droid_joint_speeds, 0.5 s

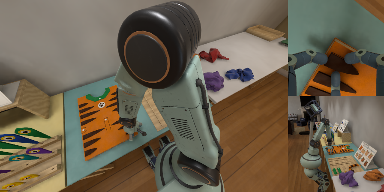R joints -31 19 142 -28 11 -32, 229 159 26, 0 0 -100, 1 100 0, 35, tips 0 -25 133, 22 12 133, -23 12 133. Torso joints 216. Base. Head -28 55. Camera 39 176 692, 50 -27 -82, -47 -88 0

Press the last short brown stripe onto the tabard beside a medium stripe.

[-0.17, 0.02, -0.10, 0.09, 0.10, 0.07, 0.75, 0.000, 0.000, 0.000, 0.000, 0.000, 0.000, 0.000, 0.000, 0.000, 0.000, 0.000, 0.000, 0.000, 0.00, 0.00]
